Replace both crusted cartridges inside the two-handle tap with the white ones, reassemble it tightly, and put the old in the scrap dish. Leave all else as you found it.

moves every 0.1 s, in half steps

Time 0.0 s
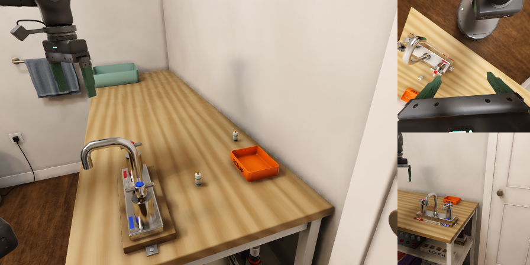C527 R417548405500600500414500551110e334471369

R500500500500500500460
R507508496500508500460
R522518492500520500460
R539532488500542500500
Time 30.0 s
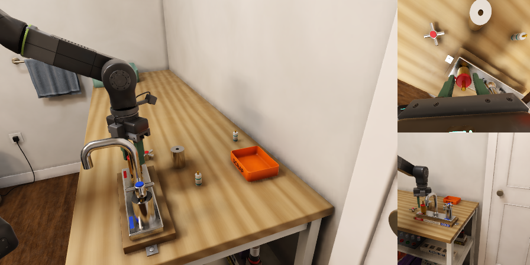C527 R449595395500600500581500442043e374483383

R497498500500506500460
hold
R497500500500500500490
R497500500500500500490
R497500500500500500490
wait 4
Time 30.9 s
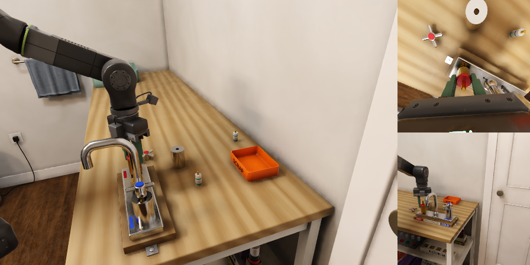C527 R449595395499600500580500440034e374483383

R497500500500452500500
R497500500500404500500
R497500500502386499500
R497500500502384499500
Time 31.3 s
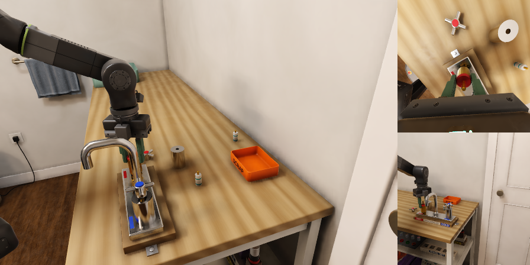C527 R449595396500600500600500502034e374483383

R499500498499384498500
R499498498499384498500
R499498498500384500500
R499498498502384499500
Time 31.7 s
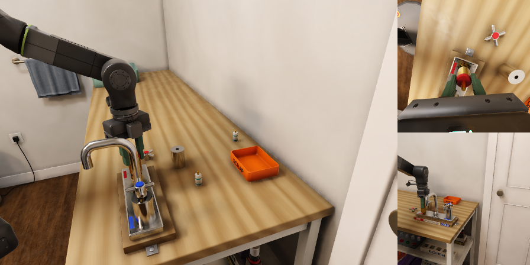C527 R449594395500600500562500578034e374483383

R499500498502384499500
R500500500502384499500
R500500500502384499500
R500500500502384499500
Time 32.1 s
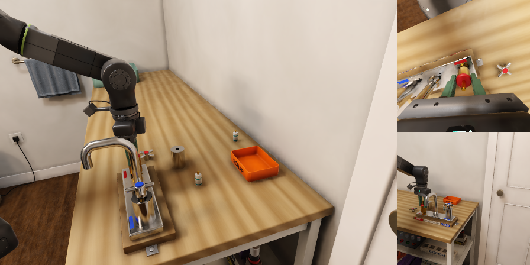C527 R449594395500600500480500598034e374483383

R500500500502384499500
R498498501502386499500
R498498501500386500500
R498498501500384500500
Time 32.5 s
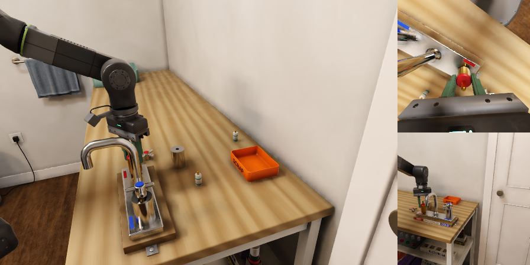C527 R449594395500600500412500548034e374483383

R498500501500384500500
R498500501500384500500
R498500501500384500500
R498500501500384500500
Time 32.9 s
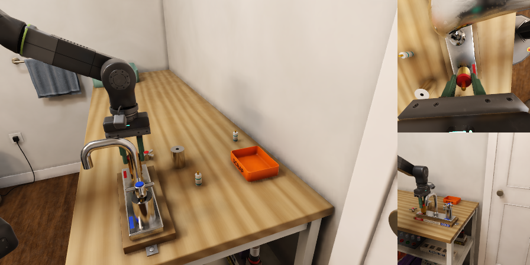C527 R449594395500600500407500464034e374483383

R497500500500386500500
R497498500500386500500
R497498500500384500500
R497498500500392500510
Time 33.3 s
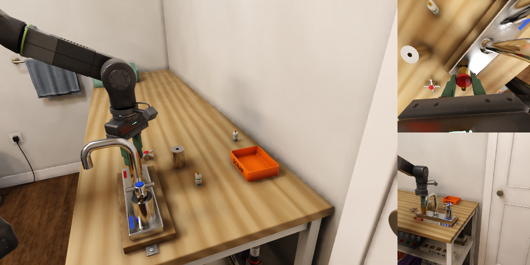C527 R449594395500600500467500406034e373483383

R497500500500432500509
hold
hold
hold
R497498500500500500500
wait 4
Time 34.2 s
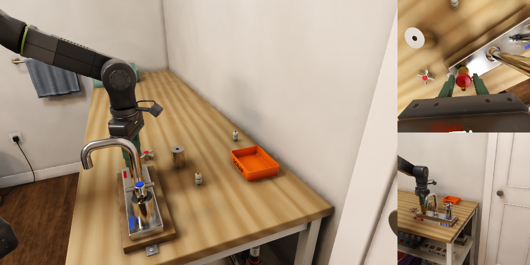C527 R449594395500600500486500401043e374483383

R498498501500548500500
R498498501500594500500
R497498500500610500500
R497498500500612500500
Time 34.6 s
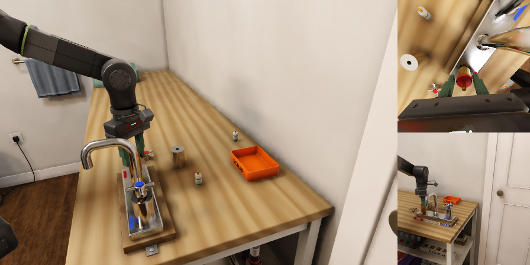C527 R449594395500600500436500423043e374483383

R497498500500612500500
R497498500500612500500
R497498500500612500500
R497498500500612500500
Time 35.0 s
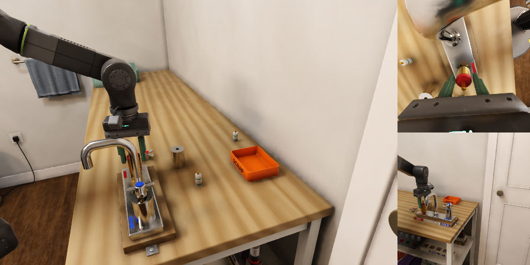C527 R449594395500600500400500497043e374483383

R497498500500612500500
R497498500500612500500
R497498500500612500500
R497498500500612500500
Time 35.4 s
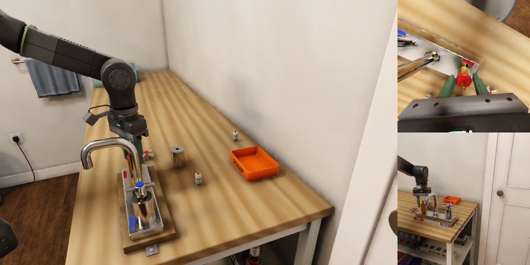C527 R449594395500600500432500573043e373483383

R497498500500612500500
R497498500500612500500
R500500500500612500500
R500500500500612500500
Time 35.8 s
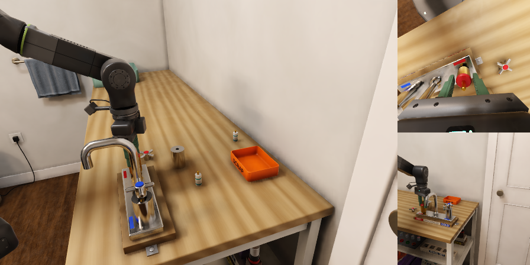C527 R449594395500600500509500600043e374483383

R497498500500612500500
R497498500502612499500
R497498500502612499500
R497498500500612500500
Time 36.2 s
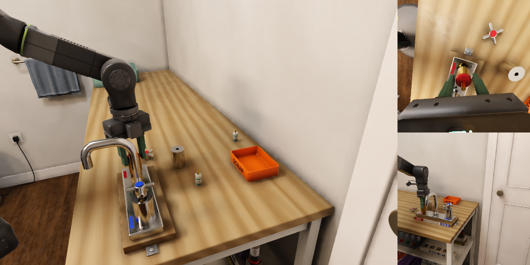C527 R449594395500600500581500559043e374483383

R497498500500612500500
R497498500500612500500
R497498500500612500500
R497498500500608500500
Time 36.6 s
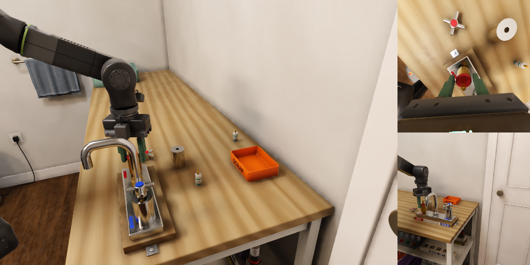C527 R449594395500600500598500479043e374483383

R497498500500580500500
R497498500502550499460
R497500500502524499460
R497498500500508500460
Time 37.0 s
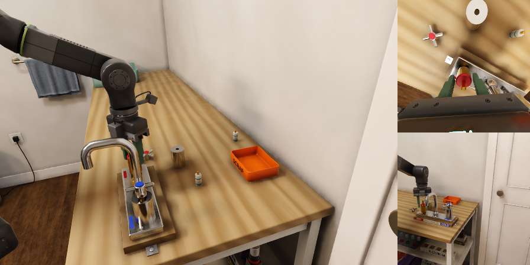C527 R449594395500600501580500440037e373483383

R500498500500500500463
hold
hold
R498498501500452500500
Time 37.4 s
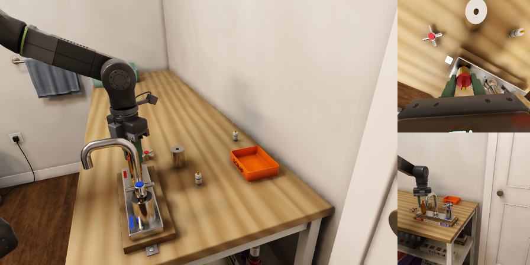C527 R449594395500600500582500443034e374483383

R498498501499402498500
R498498501499384498500
R498498501499384498500
R497498500499386498500
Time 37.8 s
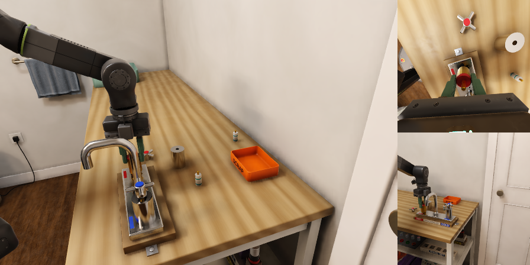C527 R449594395500600500597500525034e374483383

R497498500500386500500
R497498500500384500500
R497498500500384500500
R497498500500384500500
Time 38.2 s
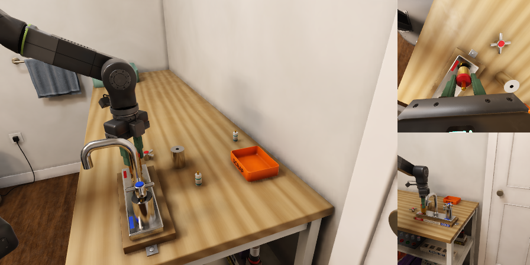C527 R449594395500600500544500590034e374483383

R497498500502384499500
R497498500502386499500
R497498500500386500500
R497498500500384500500
